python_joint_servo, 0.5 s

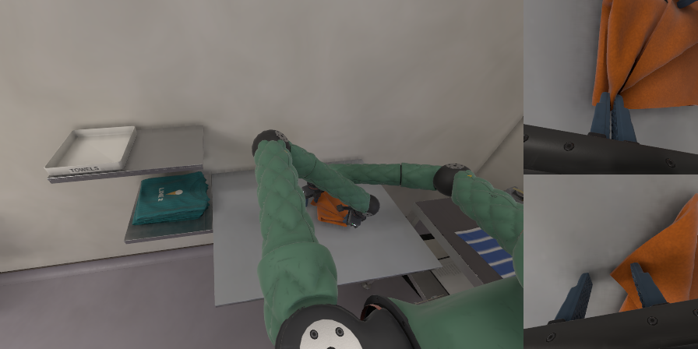R joints 72 22 -99 80 -106 73 42, 831 -22 17, 1 -3 -100, 34 -94 4, 53. L joints 89 3 -126 97 60 -63 -6, 690 -155 37, 36 6 -93, 85 -43 30, 5. Torso joints 831. Base. Camera 31 334 966, 73 -9 -67, -10 -99 2
right.servo_j([1.259, 0.383, -1.726, 1.390, -1.855, 1.281, 0.738])
right.gripper.move(0.053)
left.servo_j([1.558, 0.048, -2.200, 1.693, 1.050, -1.095, -0.105])
left.gripper.move(0.005)
torso.move(0.831)
base.move(0.000, 0.000, 0.000)

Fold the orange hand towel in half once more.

right.servo_j([1.257, 0.382, -1.730, 1.385, -1.860, 1.281, 0.736])
right.gripper.move(0.043)
left.servo_j([1.558, 0.048, -2.201, 1.693, 1.048, -1.094, -0.104])
left.gripper.move(0.000)
